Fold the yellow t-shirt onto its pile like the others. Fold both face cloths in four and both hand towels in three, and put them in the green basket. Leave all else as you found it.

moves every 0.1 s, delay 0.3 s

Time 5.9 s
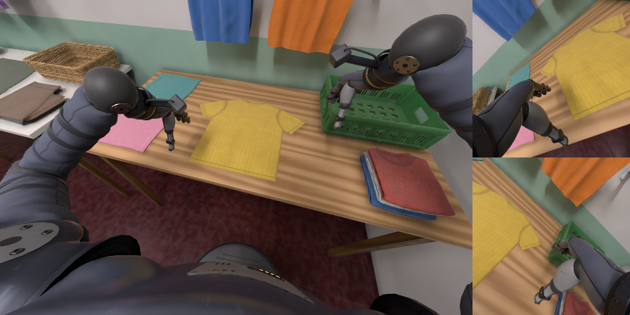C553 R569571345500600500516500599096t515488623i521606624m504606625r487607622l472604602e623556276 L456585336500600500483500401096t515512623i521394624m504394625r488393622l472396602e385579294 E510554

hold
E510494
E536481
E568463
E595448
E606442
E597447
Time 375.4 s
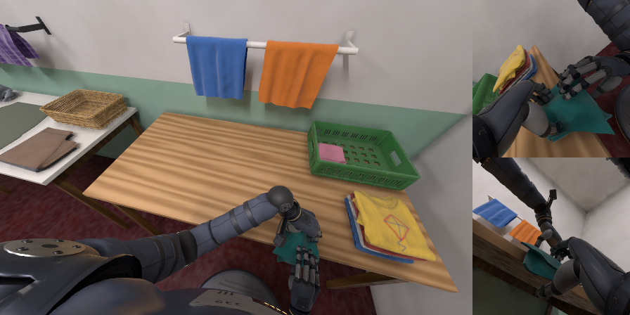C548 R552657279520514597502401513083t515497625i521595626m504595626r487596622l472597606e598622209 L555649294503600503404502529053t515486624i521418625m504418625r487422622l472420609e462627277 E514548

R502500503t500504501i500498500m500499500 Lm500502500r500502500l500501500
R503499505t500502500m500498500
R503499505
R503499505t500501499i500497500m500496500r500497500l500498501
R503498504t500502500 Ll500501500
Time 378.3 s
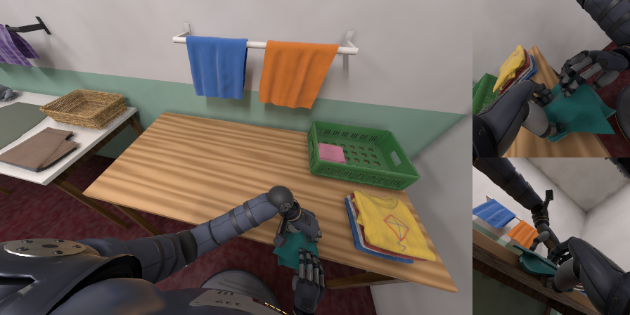C548 R554653278520514597502401513039t515520625i521574625m504574625r487574622l472576609e601619208 L556649294503600503404502529051t515486624i521419625m504421625r488426622l472424609e462627277 E514548

Lt500499500
Li500501500
L500500500
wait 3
R500499501t500505500i500496500m500496500r500495500l500495500
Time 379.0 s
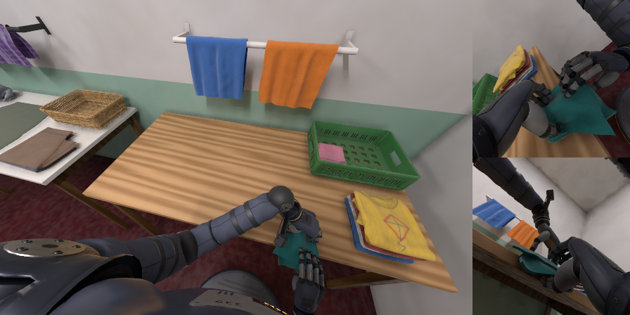C548 R554653278520514597502401513040t515520625i521574625m504574625r487575622l472577609e601619208 L556648293503600503404502529051t515487624i521420625m504421625r488426622l472424609e463627277 E514548

R500499502t500506500i500495500m500495500 Lt500502500i500498500m500497500r500496500l500496501
R500499502t500506500i500495500m500495500r500495500l500495500 Lt500507500i500492500m500491500r500488500l500490500
R500499501t500505500i500495500m500495500r500495500l500495500 Lt500511500i500489500m500488500r500485500l500484498
Rt500505500i500495500m500495500r500495500l500495500 Lt501510500i500490500m500489501r500487500
Rt500505500i500495500m500495500r500494500l500495500 Lt501508500i500493500m500492501
Rt500505500i500494500m500495500r500494500l501495500 Lt501506500m500495500
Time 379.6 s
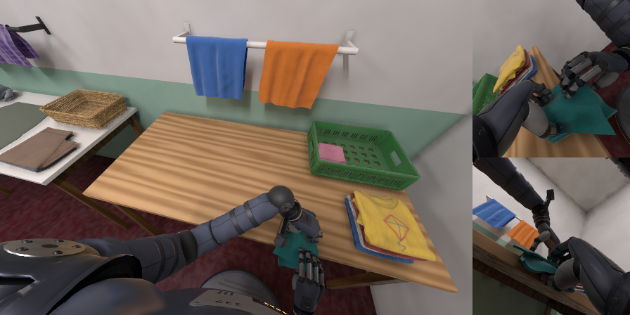C548 R554653279520514597502401513029t515526625i521569625m504569625r487569622l472571609e601619208 L556648293503600503404502529060t514490624i521415625m504416625r487418622l472417610e463627277 E514548

Rt500505500i500494500m500495500r500494500l501495500 Ll500499500
Rt500505500i500494500m500495500r500494500l500495500
Rt500505500i500494500m500495500r500494500l500495500 Lt500496500i500501500m500501500r500503500l500503501
Rt500506500i500493500m500494500r500494500l500495500 Lt500490500i500503500m500502500
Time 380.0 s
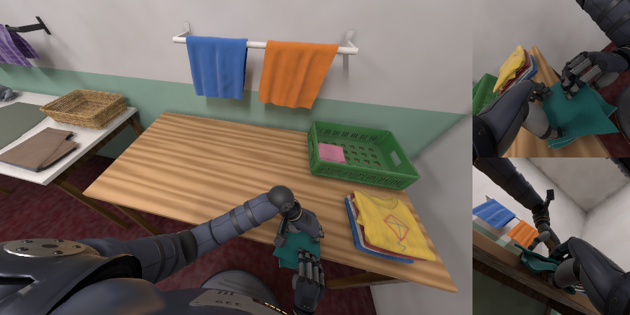C548 R554652279520514597502401513016t515531625i521562626m504563625r487562622l472564609e601619208 L556648293503600503404502529077t515499624i521407626m504407625r487408622l472407608e463627277 E514548

Rt500507499i500492499m500494499r500493499l500495500 Lt500488500i500505500m500503500
Rt500505499i500491499m500493499r500493499l500495500 Lt500490500i500505500m500504500r500502500l500502501
Rt500504499i500493499m500493499r501492499l500495500 Lt500495500i500505500m500504500r500504500l500504501
Ri500495499m500493499l500495500 Lm500504500r500506500l500505500
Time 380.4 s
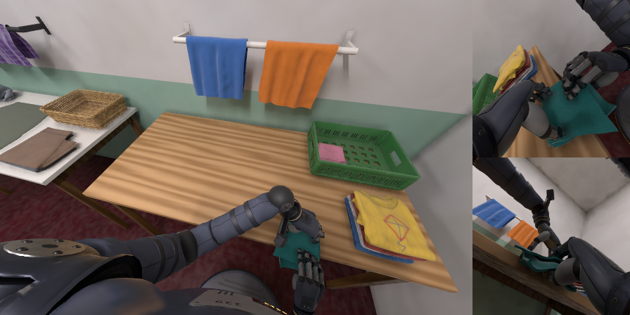C548 R554652279520514597502401513010t515534626i521558627m504558626r487556623l472558609e601619208 L556648293503600503404502529071t515494624i521408626m504407625r487411622l472409609e463627277 E514548

Ri500497498m500492498l500495500 Li500503500m500504500l500505500
Rt500508498i500496498m500494498r501497498 Lt500499500r500504500
Rt500514497i499492498m500496498r501496498 Ll500502500
Rt501519495i499490497m501495497 Li500502500r500502500
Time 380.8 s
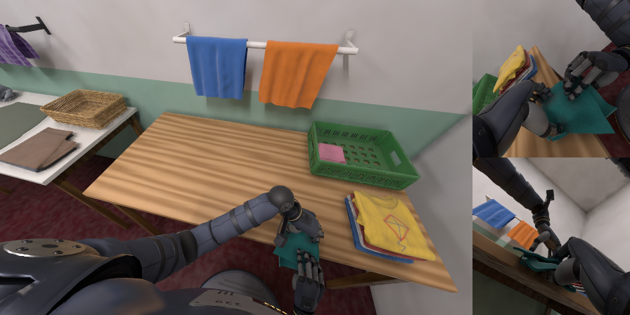C548 R554652279520513597502401513009t515531626i521555627m504554627r487551623l472552609e601619208 L556648293503600503404502529061t515489625i521413625m504412625r488416622l472415609e463627277 E514548

Rt501520495
Ri499489496 Lt501500500m500501500l500501500
hold
hold
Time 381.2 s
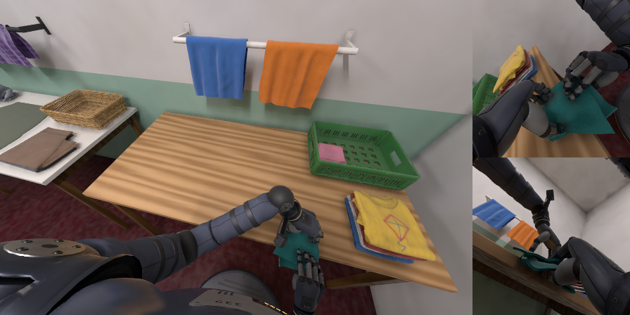C548 R554652279520513597502401513007t515532626i521553626m504554627r487552623l472549609e601619208 L556648293503600503404502529060t515489625i521414625m504414625r488419622l472417609e463627277 E514548

Rm500494497 Lm500501500
Lr500501500
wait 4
R500501501t501520494i499489496 L497492502500499500500t500501500i500501500l500499500e496497509
R501500501499499500500m501493497 L494483504500498500500t500503500i500499500m500499500r500497500l501498500e493494517
R501499501498499501500 L491475506502498499500t500506500i500496500m500496500r500491500l500493500e494494517
R501498502497499501500 L488470508504498499500i500497500m500497500l500493500e492493518
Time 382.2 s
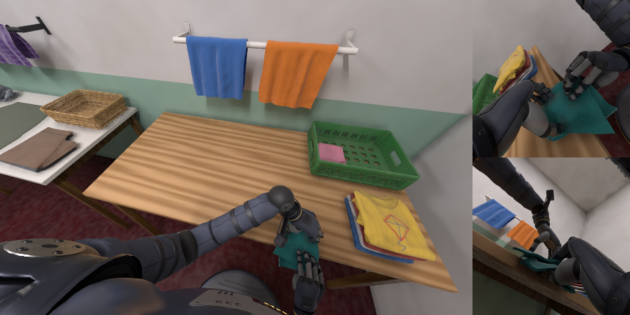C548 R554652279520513597502401513007t515531626i521553626m504554627r487552623l472549609e601619208 L555647294503600503404502529060t515489624i521414625m504414625r488420622l472418609e462627279 E514548

R501493504494499502500 L482471512506499498500m500498500e484491522
R502488506492499502500m500494497 L476475516507500498500t500500499i500501500m500501500r500499499e474488527
R503482509491500502500 L469480520508501498500t500499500e465485531
R504477513492500502500 L465482524508501498500m500501500r500502500l500501500e460483528
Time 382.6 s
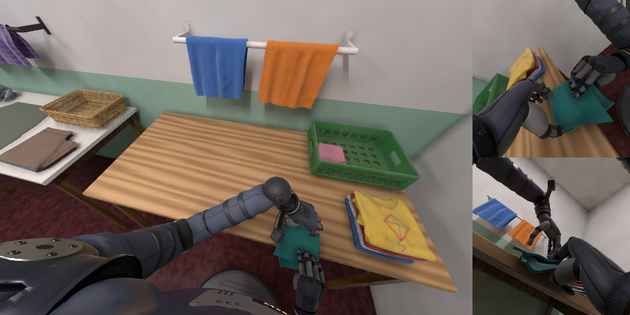C548 R554651280518519597504402519007t515531626i521552626m504553627r488550622l472549609e604617208 L549635297505599509404502527068t515495625i521411625m504411625r488411622l472410609e456623287 E514548

R503475514492500501500 L464483526508501498500t500494500i500503500m500502500e461486518
R504475513492500501500 L466484525508501497500t500498500m500503500r500503500l500501500
R505475514492500502500 L469484523508500497500t500496500m500501500
R505476516493500502500 L472483522508500498500t499500500i500502500m500502500r500502500
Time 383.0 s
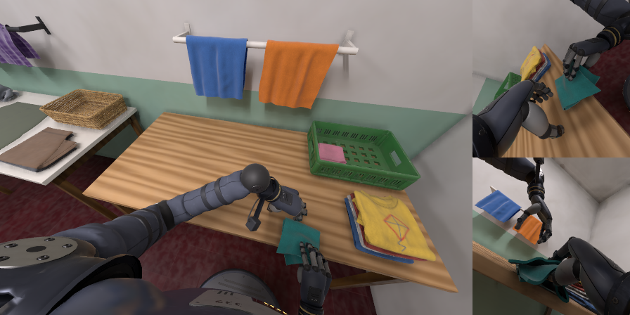C548 R555642284517533593506405532006t515530626i521551626m504553626r488548622l472549609e611611206 L535626307508597522404502528065t515493624i521413625m504413625r488413622l473414610e440617298 E514548

R507477518493500502500 L475483522509501498500t500495500i500502500m500501500l499498499
R509476522494501501500 L477484521509501498500t500499500i500502500m500503500r500502500l499497499
R511475526494501501500 L478485520508501498500t500496500i500502500m500501500l499498499
R513475529493501502500 L479485521508501497500t500501500i500502500m500502500r500502500l499496498
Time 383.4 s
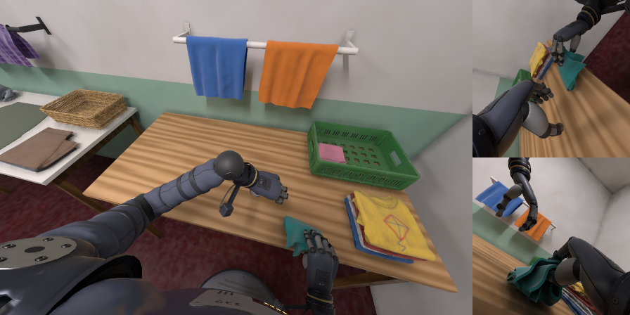C548 R558632291516544588508410543006t515530626i521551626m504552626r488548622l472549609e617605208 L522618318512593534404502529059t515489624i521416625m504415625r488415622l473416611e426612300 E514548

R515474532493501502500 L480485521509501497500t500496500i500502500m500501500l499499498
R516474535494501501500e512488520 L480485520509501497500t500501500i500502500m500503500r500502500l499496498
R518473538494501501500 L481486520509501497500t500496500i500502500m500501500l499501499
R518473538494501501500 L484487520508501498500t500501500i500501500
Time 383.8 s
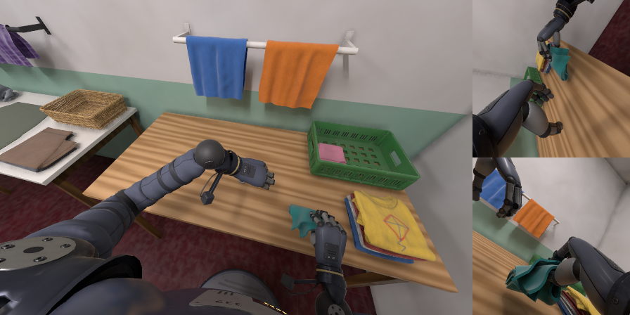C548 R563621304517554583511416552006t515530626i521551626m504552626r488548622l472549609e622600213 L513611327517587546405502531054t515487624i521418625m504417625r488417622l473416611e416607300 E514548

R514479529495500501500 L488490515506500498500m500501500r500501500l500502500
R510486519496500501500 L493493510504500498500
R505493510 L497497504
L499499501501500500500
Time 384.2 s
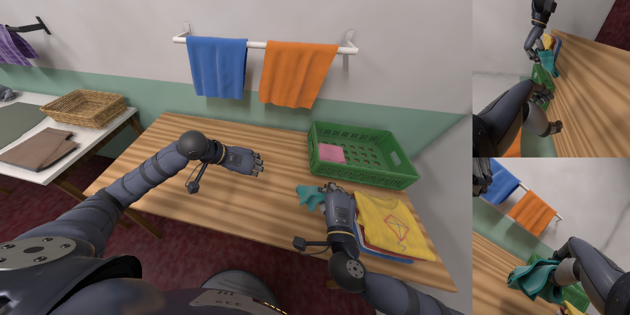C548 R570611319517561578512421559006t515530626i521550626m504552626r488548622l472549609e626595222 L506605336521580556405502532052t515486624i521420625m504418625r488419622l472417610e408603299 E514548

hold
hold
hold
hold
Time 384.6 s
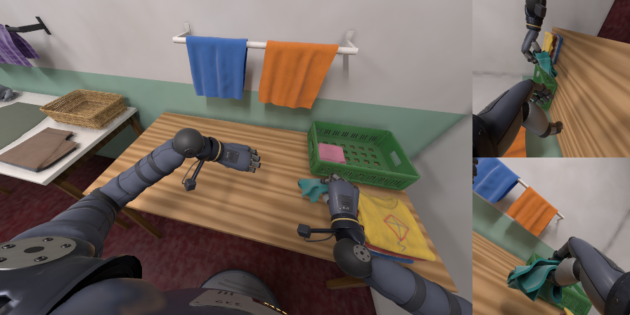C548 R571609322516562577513422561006t515530626i521550626m504552626r488548621l472549609e627595223 L505604337521579557405502532052t515487624i521420625m504419625r488419622l472417609e406603299 E514548

hold
hold
hold
hold
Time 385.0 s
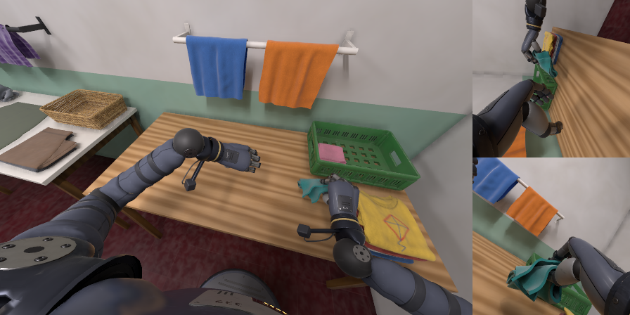C548 R571609322516562577513422561006t515530626i521550626m504552626r488548621l472549609e627595223 L505605337521579557405502532052t515487624i521420625m504419625r488419622l472417609e407603299 E514548

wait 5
R501499501 L500499500
R506494506500501500500 L499497503502500500500
R513488512499501500500 L498494507504501499500
R520482519498501501500 L497491511505501498500
R526476525498502501500e511480511 L497489514507501497500e498499499
R528475527e511479511 L497489515508502497500
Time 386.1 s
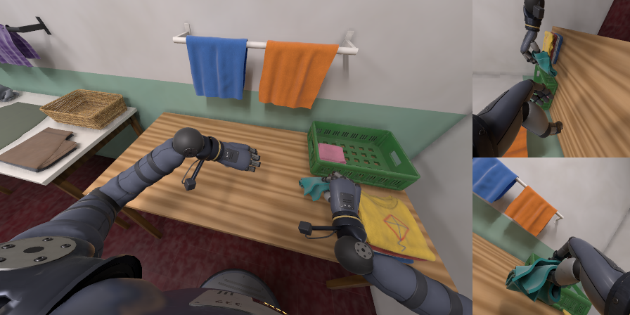C548 R574606325517562576513422561006t515530626i521550626m504552626r488548621l472549609e628593225 L504603339522577560406501533052t515487624i521420625m504419625r488419622l472417609e406602299 E514548

R528476527498501500500e508481510 L497490514508502497500
R529478527498502501500e506484509 L498489514508501497500
R530480527499502501500 L498490513507501497500
R531483527499502500500 L498491513508502498500
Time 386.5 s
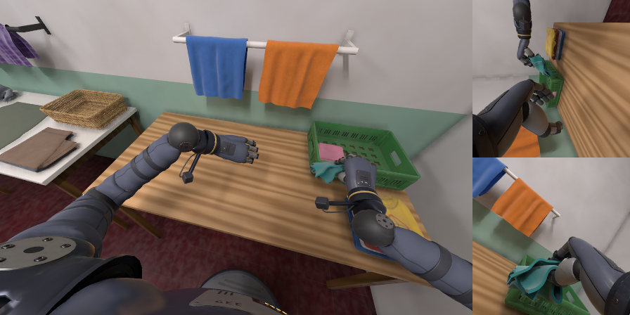C548 R586596337518565574515424563006t515530626i521550626m504552626r488548621l472549609e632584229 L503598345527569567406502535052t515487624i521420625m504419625r488419622l472417609e404601298 E514548

R530486527498502500500 L499492512508502498500
R530489527498501501500 L500492512508501497500
R531493526498501501500 L500493511507501497500
R532496526 L501494510506501497500
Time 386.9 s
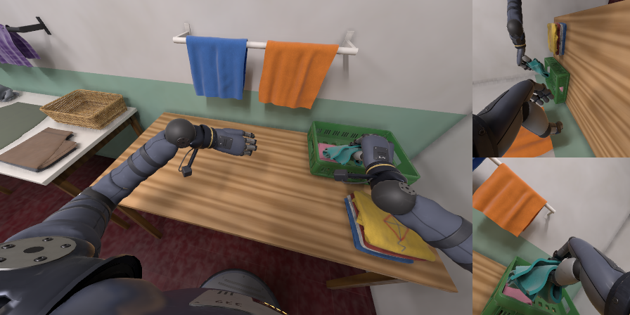C548 R599589349520567572518426564006t514530626i521550625m504552626r488548621l472549609e633580234 L502593351531560574407501538052t515487624i521420625m504419625r488419622l472417609e403600298 E514548

R532498527499501500500 L501494510506501498500
R532500527e498497515 L502495510505502498500
R532500527499501500500e498496516 L502495510505502498500
R533500527e497498518 L502495509505501498500
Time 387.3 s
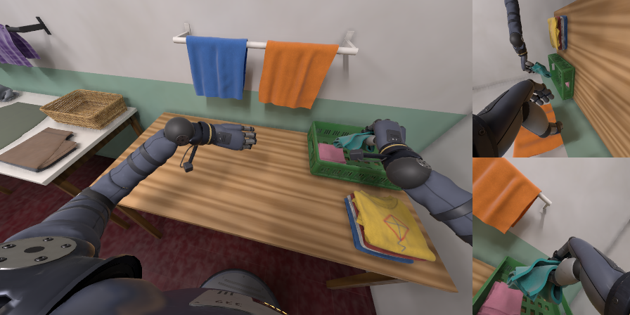C548 R613587362521569570520428566006t514530626i521550625m504552626r488548621l472549609e633579239 L503590356534551579408500539052t515487624i521420625m504419625r488419622l472417609e403600298 E514548

R533501527499501500500e496498519 L502495508505501498500
R533501527e495496521 L502495508504501498500
R534500527499501500500 L502496508504501498500
R535500527499501500500 L503496508505501497500
